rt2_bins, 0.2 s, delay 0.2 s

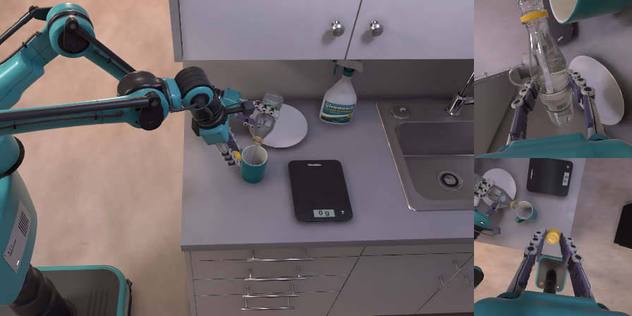R 693 48 300, 33 11 -94, -3 -99 -12, 30. L 818 317 121, 92 -18 -35, -35 6 -94, 57. Camera 641 -629 1162, 6 61 -79, 100 -5 3

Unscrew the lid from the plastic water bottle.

0 128 128 128 128 128 128 255 128 128 129 130 128 128 149
